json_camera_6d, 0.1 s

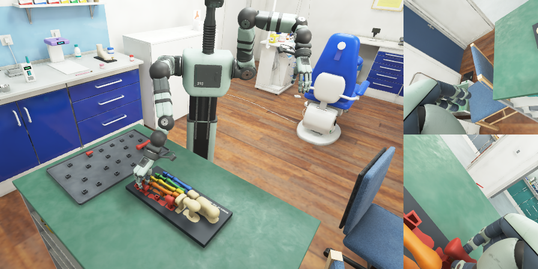R -239 208 1020, -10 88 47, -58 34 -74, 4, tips 14 29 104, 13 52 105, 6 38 53, -8 36 47. L 400 -204 1039, -5 84 54, -4 -54 84, 81, tips 13 10 103, 18 -89 104, 3 -89 105, -11 -90 102. Base. Camera 796, 5 -84 -54
{"right": {"position": [-0.239, 0.208, 1.020], "rotation": [0.811, 0.345, -0.472, -0.576, 0.338, -0.744], "gripper": 0.004, "thumb": [0.014, 0.029, 0.104], "index": [0.013, 0.052, 0.105], "middle": [0.006, 0.038, 0.053], "ring": [-0.008, 0.036, 0.047]}, "left": {"position": [0.400, -0.204, 1.039], "rotation": [-0.998, -0.022, -0.062, -0.040, -0.543, 0.839], "gripper": 0.081, "thumb": [0.013, 0.010, 0.103], "index": [0.018, -0.089, 0.104], "middle": [0.003, -0.089, 0.105], "ring": [-0.011, -0.090, 0.102]}, "base": [0.000, 0.000, 0.000]}

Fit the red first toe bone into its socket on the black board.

{"right": {"position": [-0.240, 0.210, 1.021], "rotation": [0.811, 0.344, -0.472, -0.576, 0.337, -0.744], "gripper": 0.000, "thumb": [0.015, 0.038, 0.101], "index": [0.015, 0.043, 0.102], "middle": [0.006, 0.038, 0.053], "ring": [-0.008, 0.036, 0.047]}, "left": {"position": [0.400, -0.204, 1.039], "rotation": [-0.998, -0.022, -0.062, -0.040, -0.542, 0.839], "gripper": 0.081, "thumb": [0.013, 0.010, 0.103], "index": [0.018, -0.089, 0.104], "middle": [0.003, -0.089, 0.105], "ring": [-0.011, -0.090, 0.102]}, "base": [0.000, 0.000, 0.000]}
